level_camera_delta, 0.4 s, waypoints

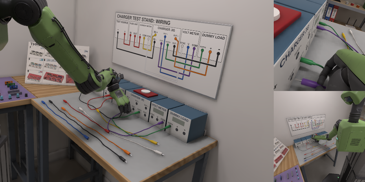R -7 515 1190, 20 95 23, 59 7 -80, 0, tips 18 36 106, 20 53 108, 7 44 64, -10 42 57. Base. Camera 536, 3 31 95, 99 -11 0

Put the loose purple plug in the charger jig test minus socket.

R504499501502499498501t501504498i500496498m500500501r500499500
